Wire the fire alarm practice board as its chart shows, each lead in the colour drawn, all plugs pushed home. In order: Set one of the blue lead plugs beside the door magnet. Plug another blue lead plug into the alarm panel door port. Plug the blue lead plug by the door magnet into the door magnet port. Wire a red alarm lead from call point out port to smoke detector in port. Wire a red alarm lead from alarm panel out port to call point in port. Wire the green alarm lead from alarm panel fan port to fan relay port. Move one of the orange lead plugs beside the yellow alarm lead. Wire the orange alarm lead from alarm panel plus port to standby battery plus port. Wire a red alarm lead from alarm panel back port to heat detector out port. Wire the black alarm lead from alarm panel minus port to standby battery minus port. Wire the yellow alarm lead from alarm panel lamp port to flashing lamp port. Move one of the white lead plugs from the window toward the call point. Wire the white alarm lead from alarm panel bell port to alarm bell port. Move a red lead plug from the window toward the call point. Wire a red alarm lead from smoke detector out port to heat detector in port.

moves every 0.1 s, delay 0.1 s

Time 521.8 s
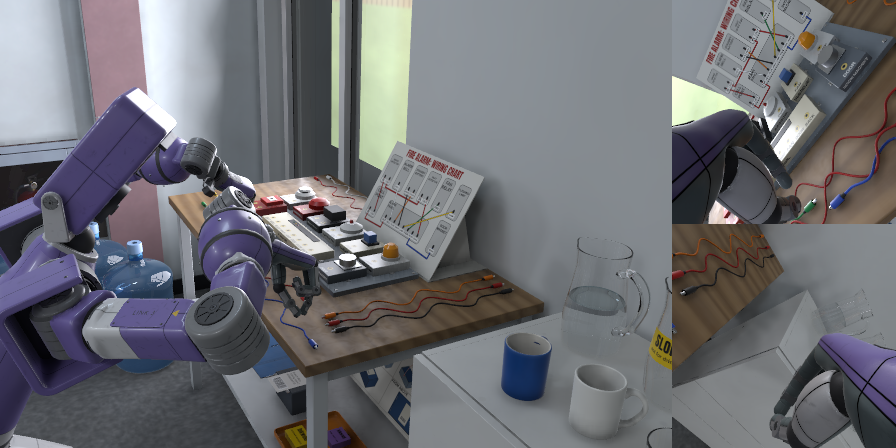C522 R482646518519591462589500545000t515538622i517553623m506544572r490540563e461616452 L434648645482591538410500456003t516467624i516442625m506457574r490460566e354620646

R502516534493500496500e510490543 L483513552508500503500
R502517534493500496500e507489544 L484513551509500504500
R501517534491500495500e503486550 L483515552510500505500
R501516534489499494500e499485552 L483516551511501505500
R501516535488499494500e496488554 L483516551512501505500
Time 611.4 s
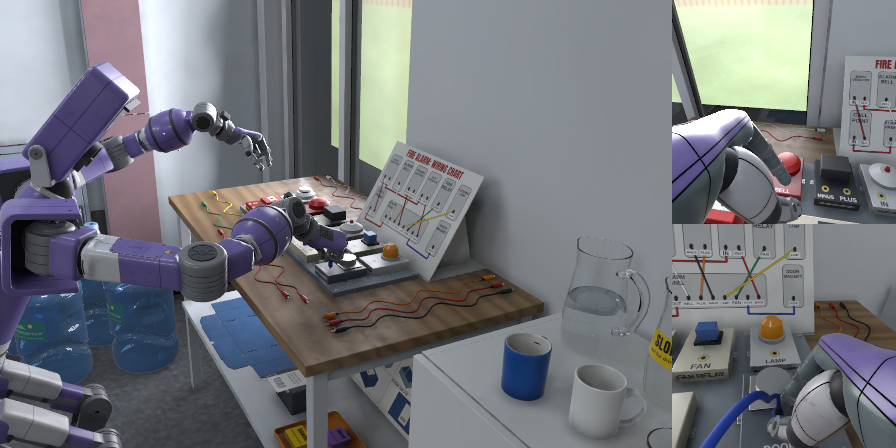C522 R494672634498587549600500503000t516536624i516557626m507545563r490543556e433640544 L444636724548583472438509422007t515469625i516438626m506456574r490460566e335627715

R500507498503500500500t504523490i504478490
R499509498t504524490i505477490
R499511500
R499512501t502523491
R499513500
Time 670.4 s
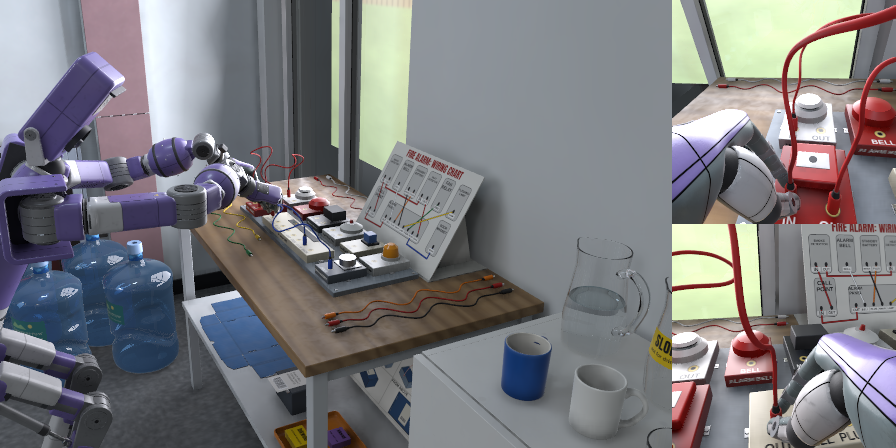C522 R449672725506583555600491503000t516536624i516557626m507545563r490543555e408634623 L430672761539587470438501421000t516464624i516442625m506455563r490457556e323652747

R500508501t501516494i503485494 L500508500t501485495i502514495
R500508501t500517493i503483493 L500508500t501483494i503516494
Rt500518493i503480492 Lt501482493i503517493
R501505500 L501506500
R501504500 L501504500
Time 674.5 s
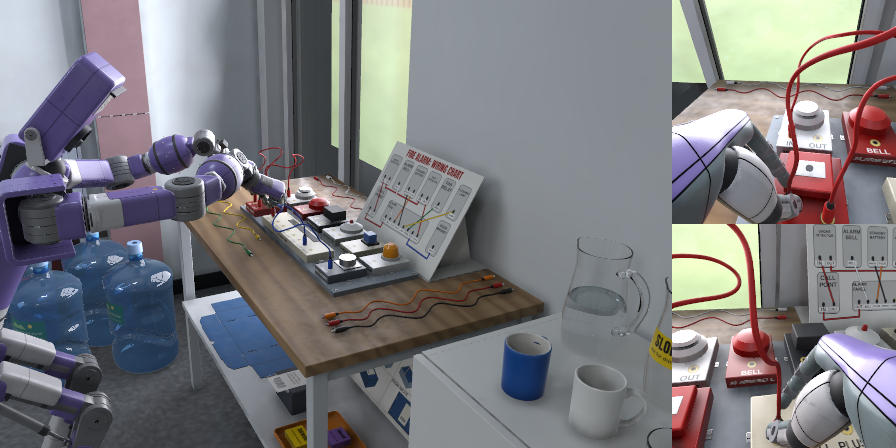C522 R450669726499586550600500503006t515532625i516563625m506543574r490540566e406631627 L431669760540586469438500421004t517466624i516440625m507455564r490458558e325651747

Lt499502500m500502505r500501506
Lt499501500m500502504
hold
Lm500500502r500500501
R500501499 Lm500499502
hold
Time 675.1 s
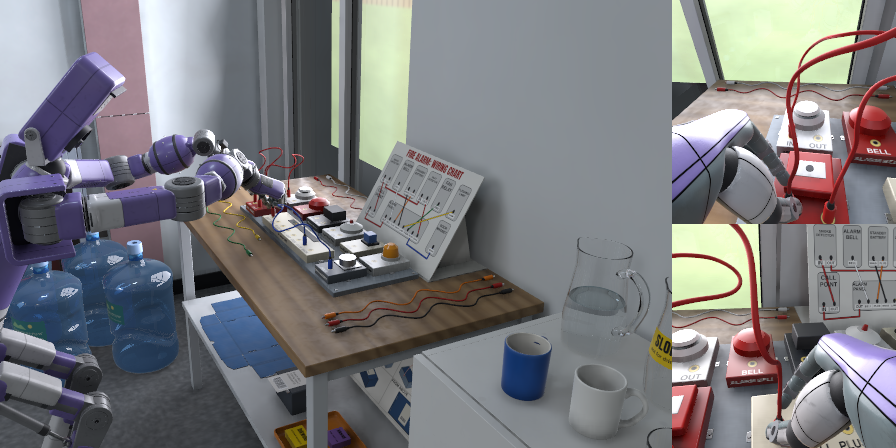C522 R450669726499586550600499503006t515532625i516563625m506543574r490540566e406631627 L431669760540586469438500421005t515468624i516438625m507458572r490460565e325651747

hold
Lm500499501
Rt500503499i500499500 Lt500499500i500501500
Rt500506500i500496501 Lt500496500i500504500
Ri500496500
Rt499504500i500494500 Lt499496500i500504500
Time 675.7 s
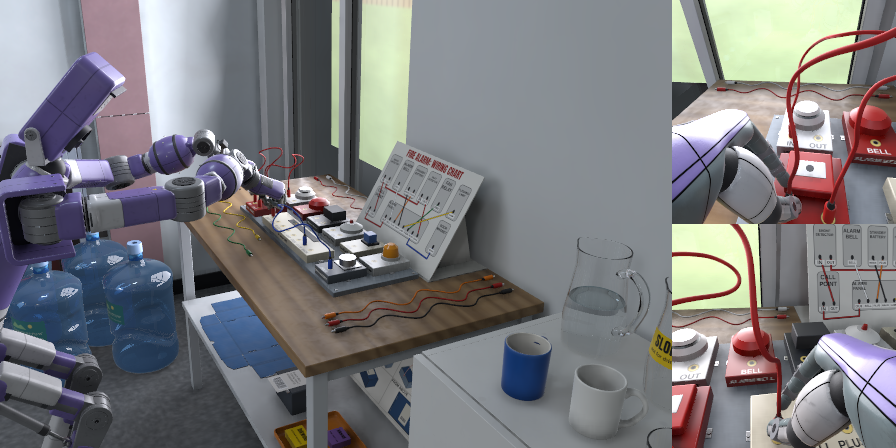C522 R450670726499586550600499503001t516536625i516561626m506543574r490540566e406631627 L431669760540586469438500421003t515466624i516441625m507457574r490460566e325651747

Rt499500500i500494500 Lt500496500i501504500
Ri501495500 Lt500496500i501504500
Rt500504499i500497499 Lt500496500i500505500
Rt501510497i501495497m500500498r500501499 Lt500498499i500503499
Rt501513495i501492496m500500497r500500497 L500501500500501500500t500492498i501508497m500500499r500500499
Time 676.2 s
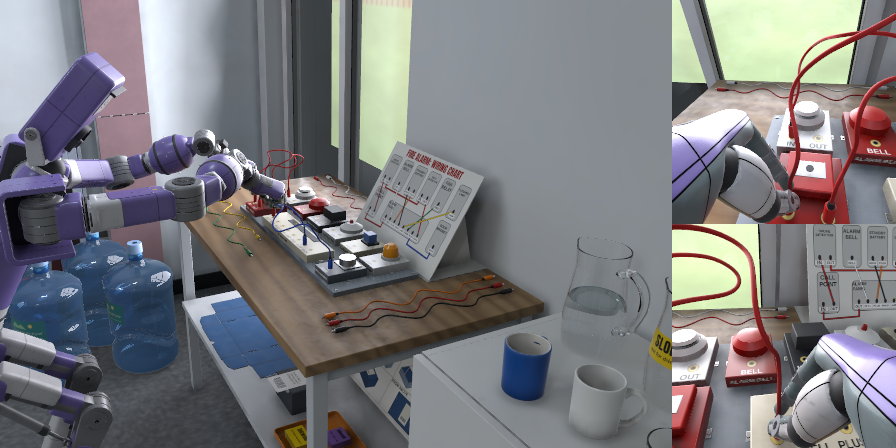C522 R450669726499586550600499503000t515537625i516556626m506543574r490540566e406631627 L431669760540586469438500421000t515462625i516445626m507457574r490460566e325651747

Rt501512496i502489496m500500497r500500497 L500501500t501487496i502513495m500500497r500500497
Rm500500497r500500497 Lt501487496
Rt501511497m500500497r500500497 Lm500500497r500500497
Ri502488496m500500497r500500497 Lm500500497r500500497
Rt501512496m500500497r500501497 Lm500500497r500500497
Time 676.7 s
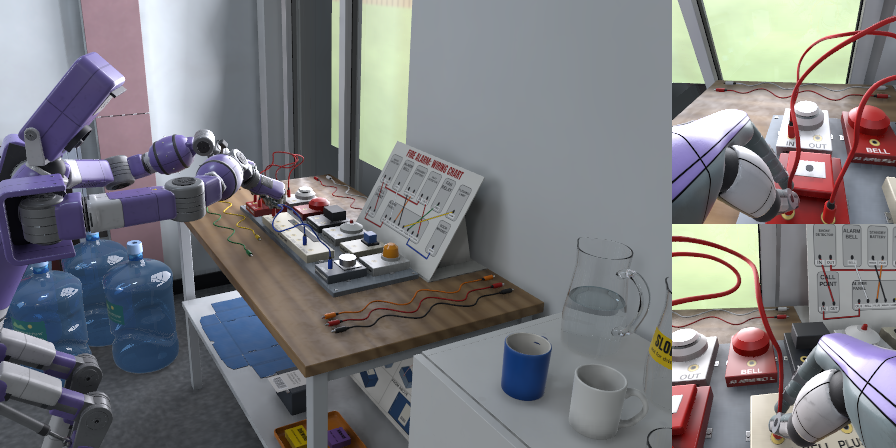C522 R450670726499586550600500503000t515539624i516556625m506544569r490540561e406631627 L431669760539586468437500422000t515461624i516445626m507456570r490460562e325651747

Rm500500497r500501497 Lm500500497r500500497
Rm500500497
Lm500500497r500499497
Rm500501498r500501499
L501501500m500500497
Lm500499498r500499499
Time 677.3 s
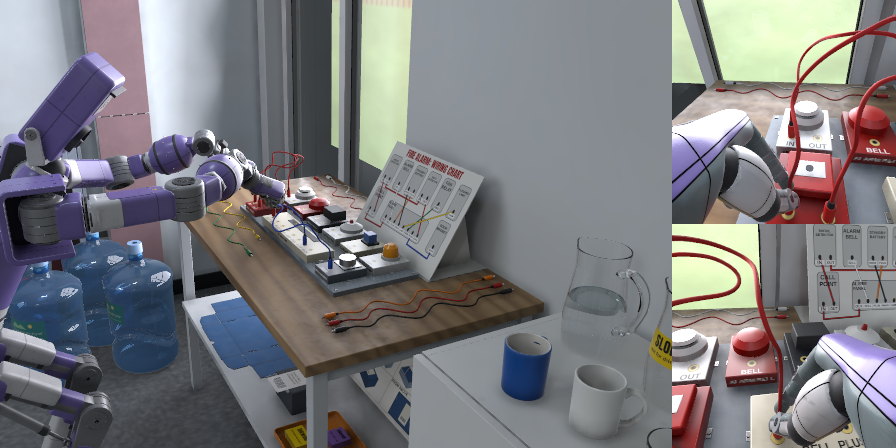C522 R450670726499586550600500503000t515539624i516556626m506544565r490542557e406631627 L431669760539586468437500422000t515461624i516445626m507456565r490459557e325651747

Rm500501499r500501499
hold
Lm500499499r499499499
R499501500t501515494i502485494 L500502501t502485495i503516494
Rt501516494i502484494 L498504502t502484494i503517493r500499500
R499503499 L498507502
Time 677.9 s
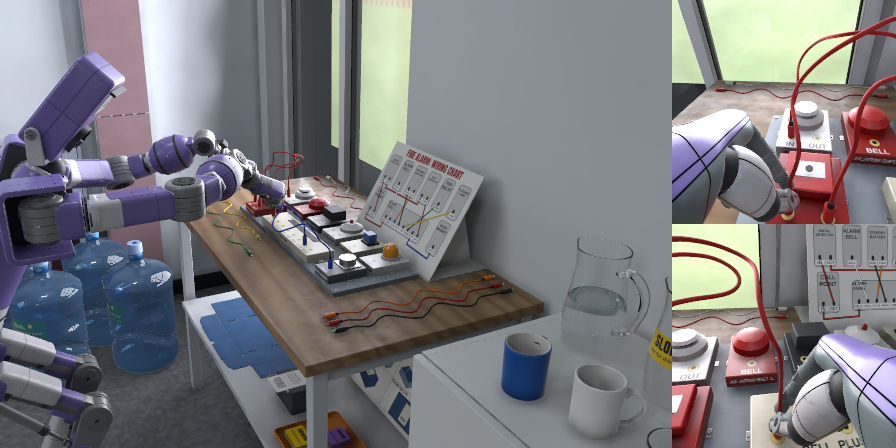C522 R449670726499586550600499503000t515539624i516556626m506546563r490543556e406631627 L431669760539586468437500422000t515461624i516446626m507455563r489457556e325651747

R499506499 L499509501500501500500
R500508500 L500511500
R500510501 L500513500
R500512501 L500515501
R501514501 L500516501
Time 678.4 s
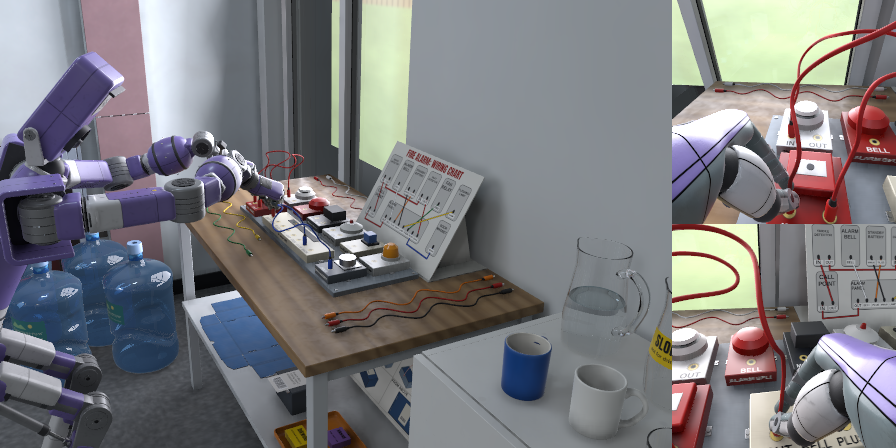C522 R449670725499586551600499503000t515539624i516555626m506546563r490543556e407632626 L430669761541586468437501423000t516462624i516446625m507454563r490457556e324652747

R501514501 L501515501
L501513500
L501513500
Le499500500
hold
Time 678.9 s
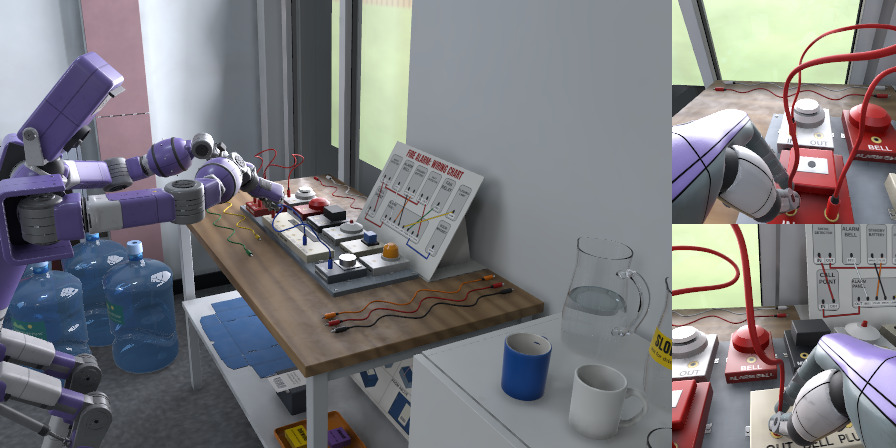C522 R449671725500586551600499503000t516539624i516555626m506546563r490543556e407632626 L430671761541586468437502422000t516462624i516446625m507454563r490457556e323652747

hold
hold
hold
hold
hold
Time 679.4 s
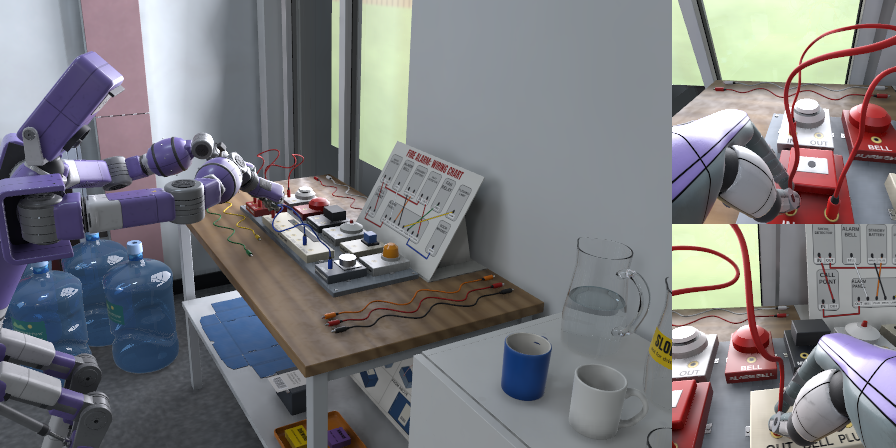C522 R449671725500586551600499503000t516539624i516555626m506546563r490543556e407632626 L430671761541586468437502423000t516462624i516446625m507454563r490457556e323652747

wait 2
Rt501516494i503484493
R501509501t501513495i503486494m500499501r500500501 L501512500t500486495i502513495m500501501r500500501
R501508501t500504498i501495498m500500503r500498505 L501510500t500495498i501504498m500500502r500502504
R500505501t499495500i499504500m500497507r500499505 L501508500t499504500i500495500m500503507r500500506
R500503501t498493500i498507500m500499505r500498507 L501505500500500501500t498506500i499492500m499501506r500502508
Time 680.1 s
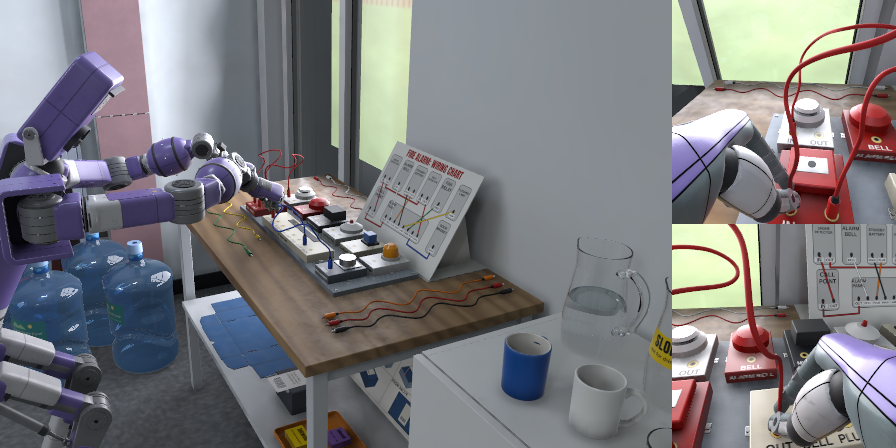C522 R449671725499586551600499503000t517539624i517555625m506545564r490542558e407632626 L430671761541586468437501423000t517462624i516446625m507455564r490458557e323652747

R500501500500500500500t498492500i498507500m500500503r500499506 L501501500t498507500i499492500r500502506
R500496499t499494500i499506500m500500502 L500495501500501499500t498505500i499494500m500500502
R500489496t500498500i500502500m500500502 L497488502t499502500i499498500m500500502
R500484493t500501500m500500502e504488494 L494483504500500499500t500499500m500500502
R499477490i500499500m500500502 L492477506i500501500m500500502
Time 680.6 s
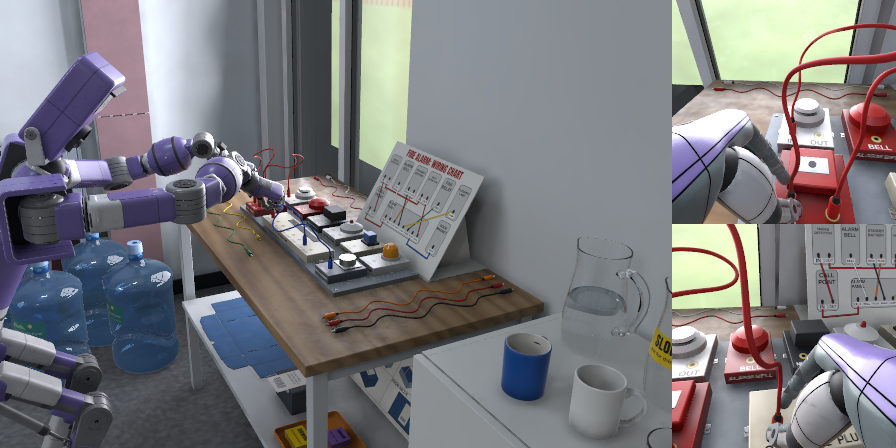C522 R449670725499586551600499503009t515530624i515563625m507544571r490540566e407632625 L430670761540586468436501423008t515470624i515437625m506457571r490460566e323651747

R500469488m500500502 L490470508m500500502
R500458489m500500502 L492458507m500500502
R500453492 L494453504e504476502
R500448494 L495448504m500500501e507471501
R500447493 L494448505
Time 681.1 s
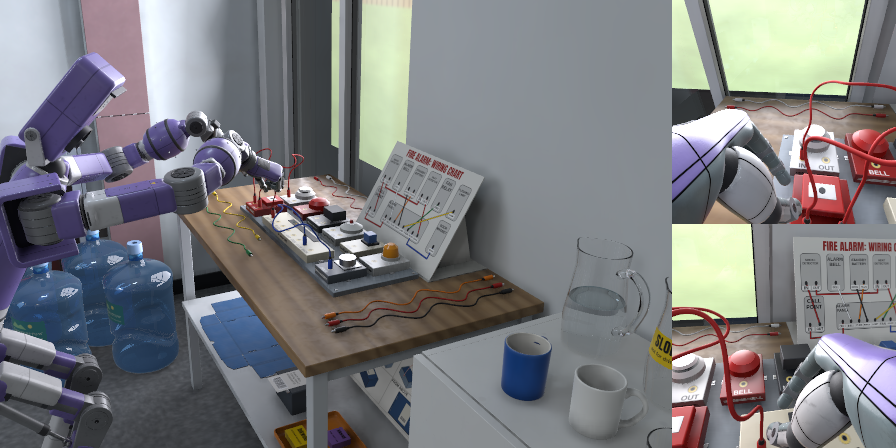C522 R449651719500586551600499503007t515531624i515563625m507544574r490541566e409622620 L426651764541585468436501423006t515468624i516438625m506457574r490460566e323643749

R500453494 L495454504
R500464495e495481502 L496465502
R500480498e496487499 L498481502
hold
L501500500
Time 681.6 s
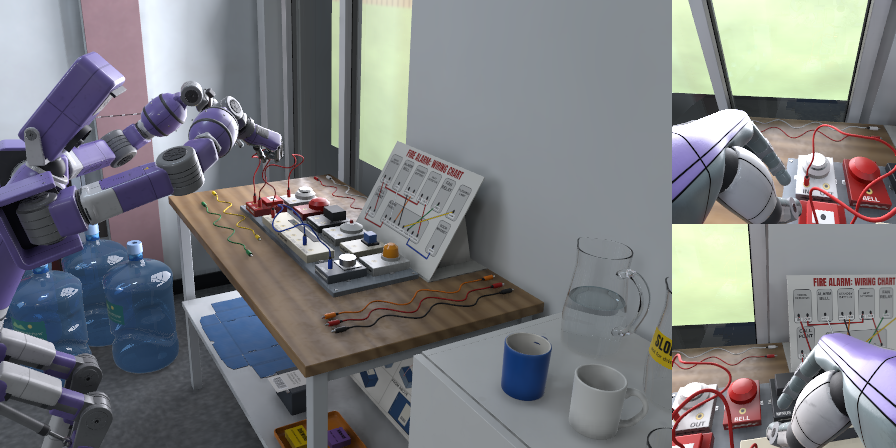C522 R449630716499586551600499503007t515531624i515563625m507544574r490541566e406611620 L423630766541585468436501423006t515469624i516438625m506457574r490460566e326632749

hold
hold
hold
R499503497497499499500 L497503501503501501500
R498506493494499498500 L493506501505501504500
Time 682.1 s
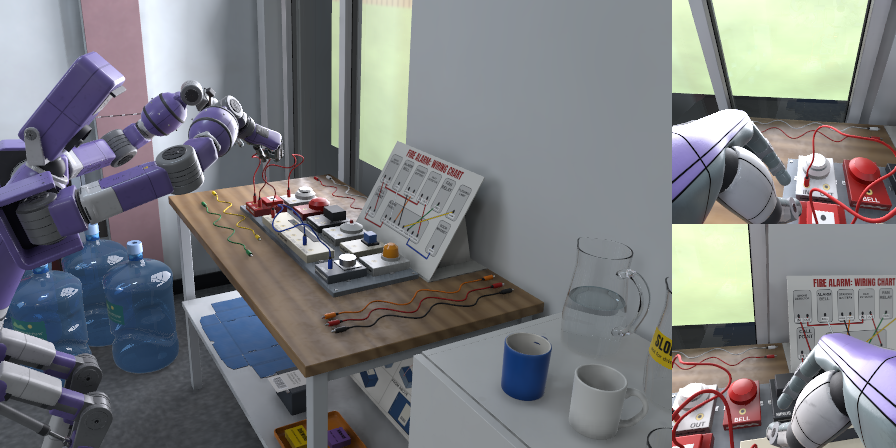C522 R449630717499586551600499503007t515531624i515563625m507544574r490541566e406610621 L423630766541585468436501423006t515469624i516438625m506457574r490460566e327631749

R495510488489498497500 L489511502508502507500
R493514485485497496500 L485514503512503510500
R492517483482496496500 L481517504515504512500
R492518481481496496500 L480518503515504512500
R492518481481496496500 L481518503515504512500
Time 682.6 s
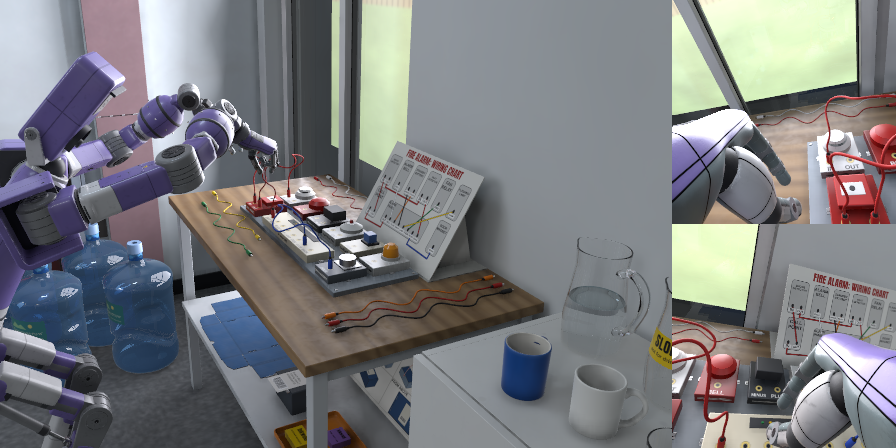C522 R446637708503596528599494509007t515531624i515563625m507544574r490541566e407610619 L415637768525596485432507427006t515469624i516438625m506457574r490460566e323632750

R492519481481496495500 L481519503515504513500
R492519481481496495500e499496501 L481519503515504513500
R492519481481496496500e498494500 L481519503515504512500
R491519481481496496500e498496502 L480519503515504512500
R491519482481496496500 L481519503514504512500e488500504
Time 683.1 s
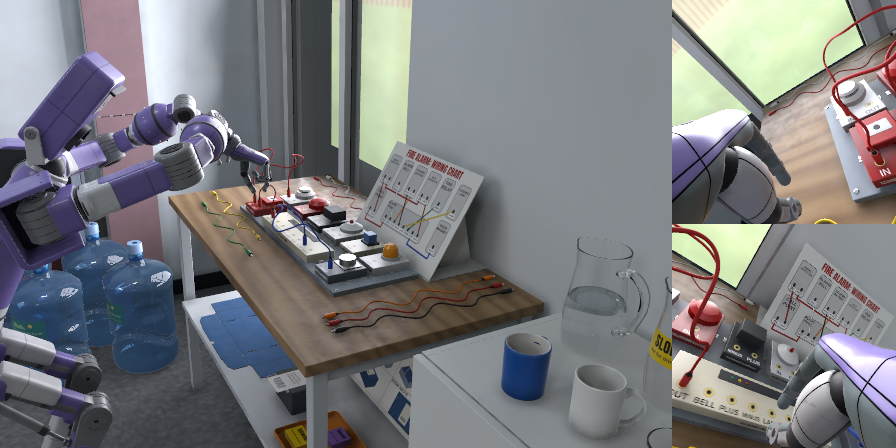C522 R442647698511599497598490519007t515531624i515563625m507544574r490541566e406608619 L405647771505599510425510434006t515469624i516438625m506457574r490460566e316634753

R492518483481496496500 L483519502515504513500e490499503
R493517486481496496500 L485516502515503512500e495503501
R494517488481496495500 L487517501515503513500e498505500
R494516490481496495500 L488516502515504513500e499503500
R494515491481496496500 L489515501515504513500e499503500
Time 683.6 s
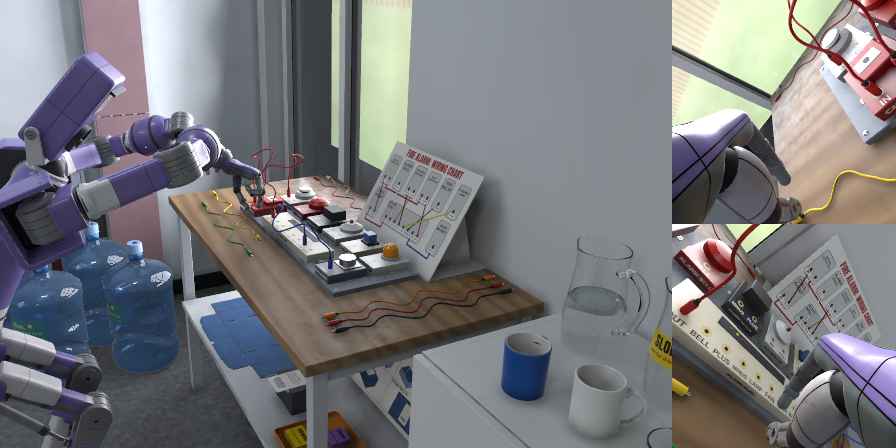C522 R438657687522590462595490530007t515531624i515563625m507544574r490541566e405608622 L394657773482590540418509443006t515469624i516438625m506457574r490460566e312636754

R495515491481496496500 L490515501515504512500e500504500
R496515491481496495500 L491515500515504512500e500504500
R495516491481496495500 L490516500515504512500
R495517491481496496500 L490517501515504512500
R495520492483496496500 L491520501514503512500
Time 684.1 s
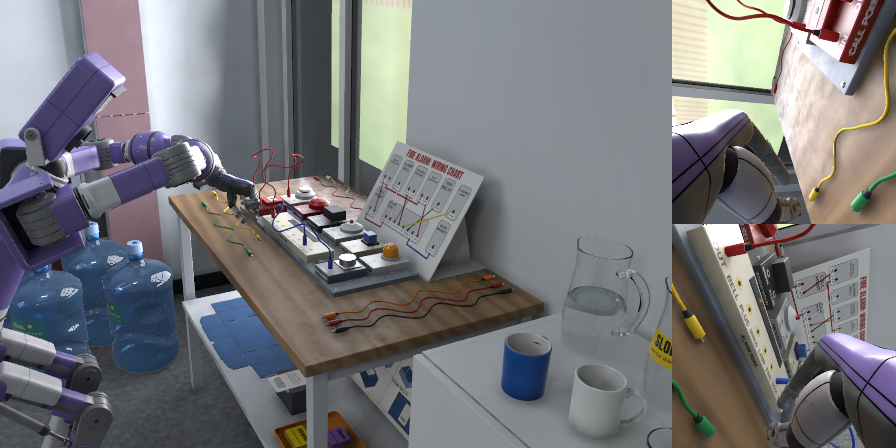C522 R436663682531572438592494539007t515531624i515563625m507544574r490541566e402610629 L389663774469572563413506451006t515469624i516438625m506457574r490460566e311638754

R497527494485497496500 L494527500512503510500
R498531496487498497500e499529512 L497532499510503508500
R499528498491498498500e502531506 L498528500507502506500
R499521500495499499500e501524503 L499520500504501503500
R500510500e501514500 L500511500
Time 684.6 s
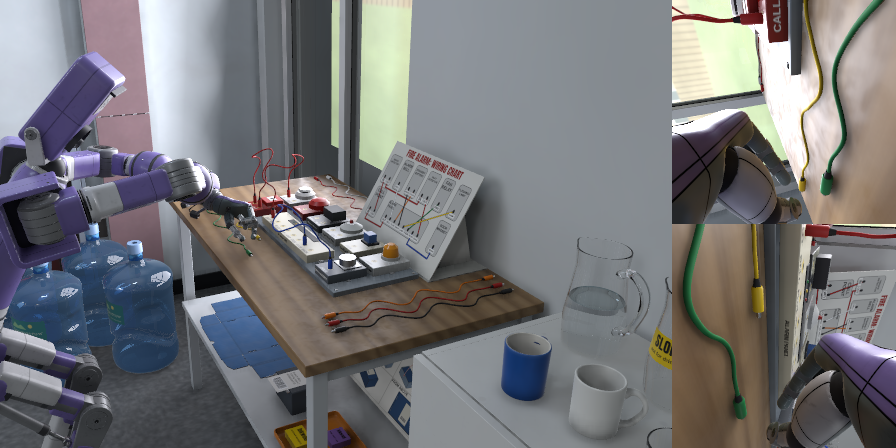C522 R435677678539551423589500545007t515531624i515563625m507544574r490541566e401622635 L386677775462551578410500456006t515469624i516438625m506457574r490460566e312643753

Re501506499 L500503500
hold
hold
R500500500
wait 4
R500503500 L500503500
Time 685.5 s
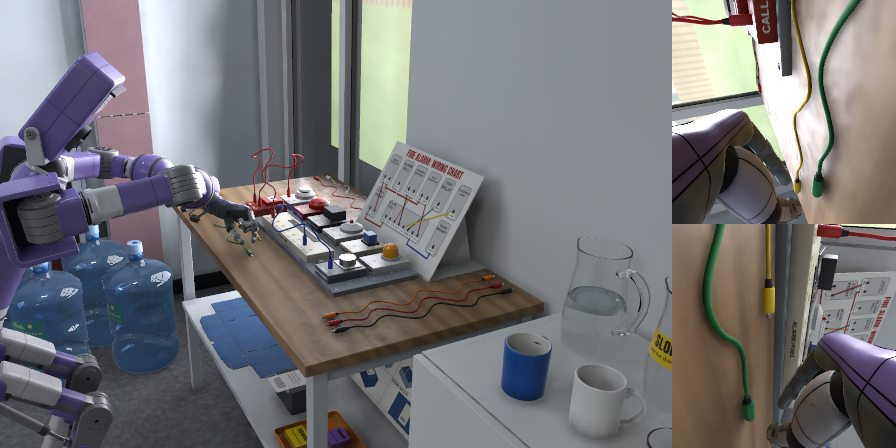C522 R435679678539550423589500545007t515531624i515563625m507544574r490541566e401625635 L386679775462550578410500456006t515469624i516438625m506457574r490460566e312644753

R500508501 L500507500
R500513501e501516500 L500512501
R500516501e501521500 L500516501
R500514500e501520499 L501515500
R500511500e500515499 L501511500
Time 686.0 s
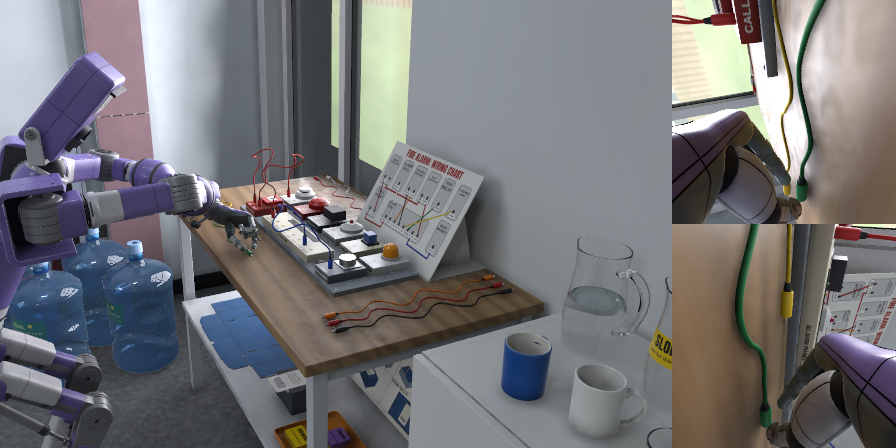C522 R435684679539550423589500545007t515531624i515563625m507544574r490541566e402631635 L386684776462550578410500456006t515469624i516438625m506457574r490460566e312646752

R500508499 L500507500
R500505500 L500504500
R500502500 L500503500
L500501500
Rt501504499i501495499m500500499r500500499
R500501500500501500500t501509498i501491498m500500497r500500497
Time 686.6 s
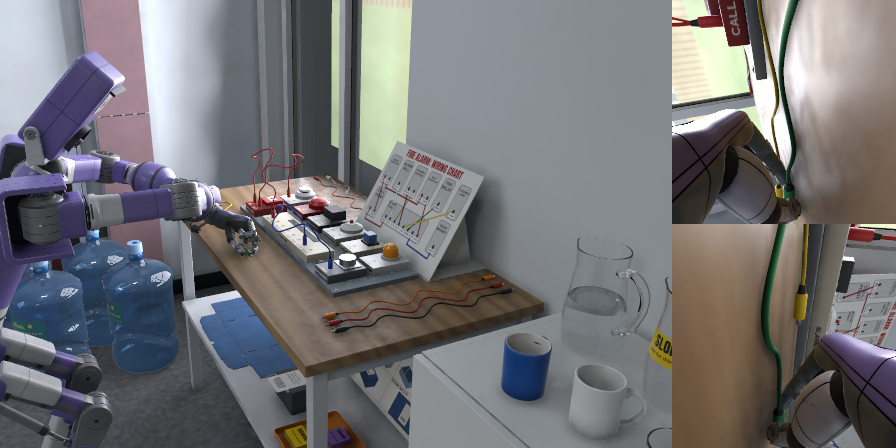C522 R435687679539550423589500545007t515531624i515563625m507544574r490541566e401635635 L386687775462550578410500456006t515468624i515438625m506457574r490460566e313648752

Rt501510497i501490497
R500501500500500500500t501504499i501495498m500500497r500500497
Rt500501500i500497499m500500497r500500497 Lt501497500i500502500
Rt501505499i501493498m500500497 Lt500495500i500504500
Rt501507498i501492498m500500497r500500497
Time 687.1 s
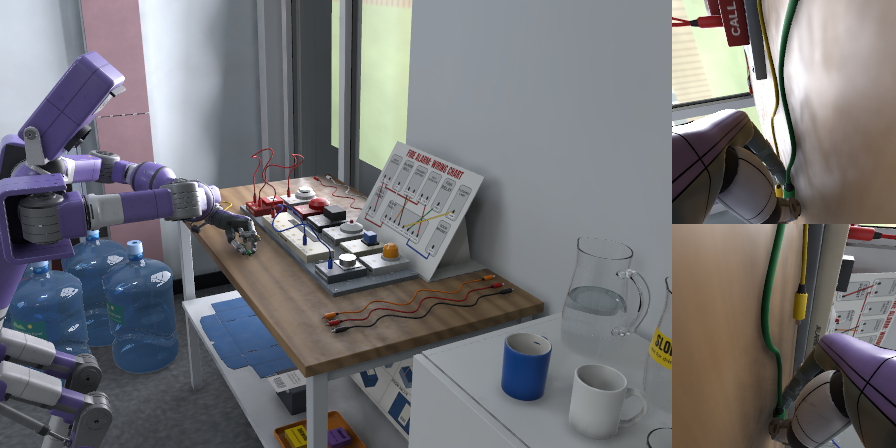C522 R435687678539550422590500544001t515536623i516559624m507544570r490541562e401635635 L386687775462550578410500456006t515468624i515438625m506457574r490460566e313648752

Rt501508498i501491498m500500497 Lt501495500i501505500
Rm500500497r500501497 Lt501495500i501506500
Rt501508498m500500497 Lt501497499i501504499
Rt501509498i502490497m500500497r500501498 Lt501493497i501508497m500500498r500499499
Rm500501498r500501499 Lt501489496i502512495m500500497r500500497
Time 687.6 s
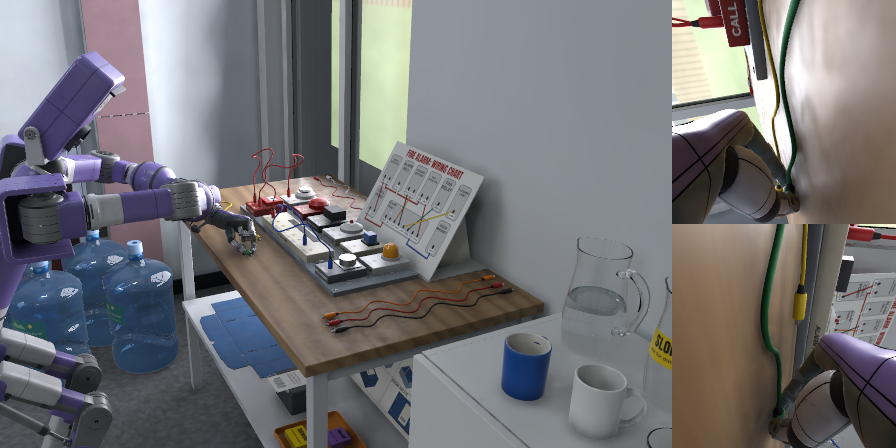C522 R435687679539550423590499545000t515536623i516558625m507544565r490541557e401635635 L386687775462550578410500456000t515464625i516440627m506457574r490460566e313648752

Lt501489496m500500497r500500497
Lt501489496i502512496m500500497r500500497
Lm500500497r500500497
Lm500500497r500500497
Lm500500497r500499497
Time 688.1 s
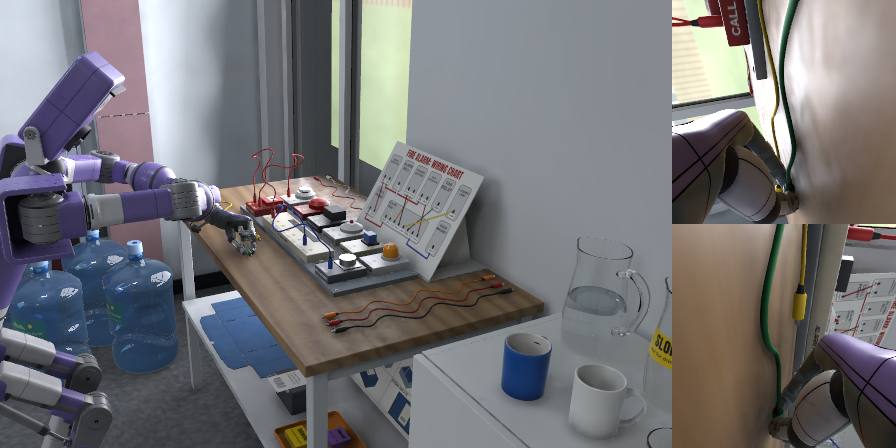C522 R435687679539550423590499545000t515536624i516558625m507545563r490542556e401635635 L386687776462550578410500456000t515463624i516441625m506456570r490460562e312648752

R500501500t502511497i502488496r500501499 L500500500t501488496i502513495m500500497r500499497
R500495500t502512496i502487495 L500495500t501487496i502514495m500500497
R500488500t502513496i502486495 L500487500m500500497r500499498
R501476500502500500500t501511496i501488496 L500475499499500498500t501490497i502510497m500500497
R501467500504500501500t501507498i501493498 L501467497497499496500t501494498i501506498m500499498r500499499
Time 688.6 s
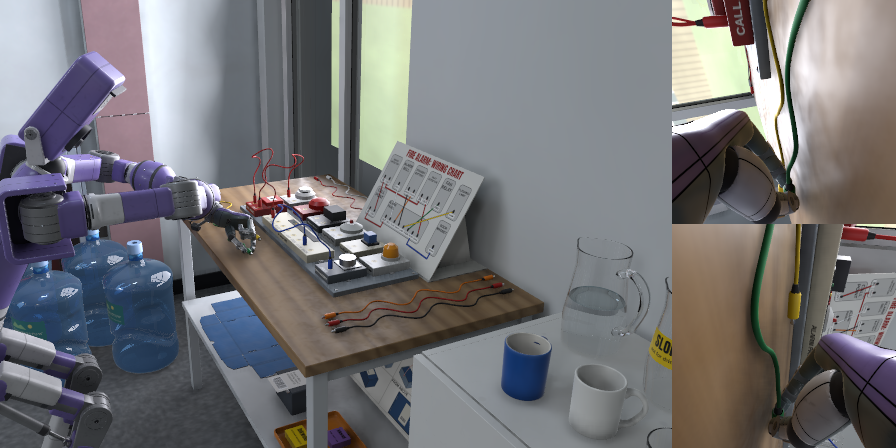C522 R435685679539550422589500545000t515536624i516558625m507545563r490543555e402634635 L386685775462550578410500456000t515463624i516442625m507456565r490459557e312647752

R503465501508501503500t501505498i501494498r500500501 L503465494494498493500m500499500r500499500e500485503
R505467501512501505500t501506498i501493498m500500501r500499502 L505467492491496490500r500500501e502485502
R507469501515501506500i501494498 L506468489489495487500m500500501
R507471501517502507500e508481480 L507470488488495486500
R507473501517502507500e507484481 L506472488488494486500
